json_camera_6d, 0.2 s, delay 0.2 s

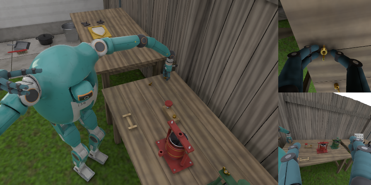R -390 -47 680, 98 2 18, 14 53 -84, 126, tips 0 -75 146, 12 74 147, -12 74 147. L 238 -133 1645, -5 71 70, 22 69 -69, 30, tips 0 24 145, 12 -23 147, -12 -23 146. Base. Camera 1794, 5 -72 -70
{"right": {"position": [-0.390, -0.047, 0.680], "rotation": [0.116, -0.847, -0.519, 0.141, 0.532, -0.835], "gripper": 0.126, "thumb": [0.000, -0.075, 0.146], "index": [0.012, 0.074, 0.147], "middle": [-0.012, 0.074, 0.147]}, "left": {"position": [0.238, -0.133, 1.645], "rotation": [0.975, -0.116, 0.191, 0.217, 0.691, -0.689], "gripper": 0.030, "thumb": [0.000, 0.024, 0.145], "index": [0.012, -0.023, 0.147], "middle": [-0.012, -0.023, 0.146]}, "base": [0.000, 0.000, 0.000]}

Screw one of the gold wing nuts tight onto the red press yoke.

{"right": {"position": [-0.390, -0.047, 0.680], "rotation": [0.116, -0.846, -0.520, 0.141, 0.532, -0.835], "gripper": 0.126, "thumb": [0.000, -0.075, 0.146], "index": [0.012, 0.074, 0.147], "middle": [-0.012, 0.074, 0.147]}, "left": {"position": [0.238, -0.133, 1.645], "rotation": [0.975, -0.116, 0.190, 0.216, 0.691, -0.689], "gripper": 0.022, "thumb": [0.000, 0.020, 0.145], "index": [0.012, -0.018, 0.147], "middle": [-0.012, -0.019, 0.146]}, "base": [0.000, 0.000, 0.000]}
